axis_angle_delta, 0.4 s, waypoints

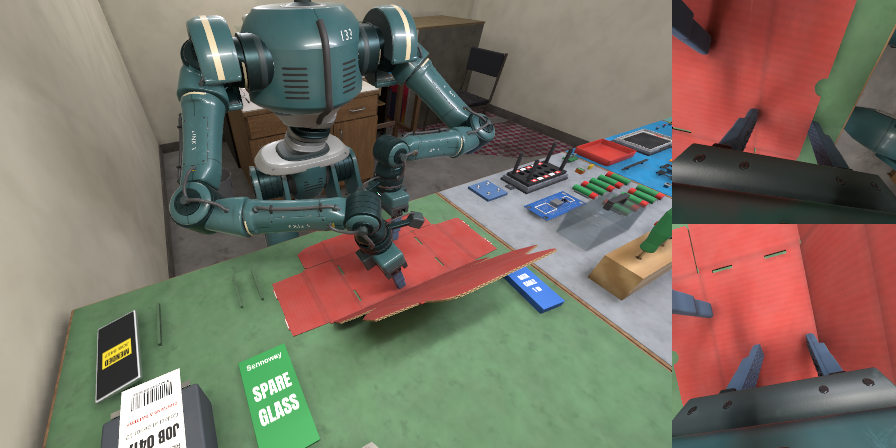R 445 13 819, -1 39 -92, 100 2 0, 60. L 308 85 817, 7 0 -100, -100 0 -7, 71. Base. Camera 798 -278 1330, -70 32 -64, 42 91 -1

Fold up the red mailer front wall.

right position: 0.0 0.0 -1.5; rotation: -0.95 0.16 -0.27 0.5; gripper: 6.0
left position: 1.3 0.0 2.2; rotation: -0.33 -0.88 0.36 1.1; gripper: 6.9
base: 0.0 0.0 0.0
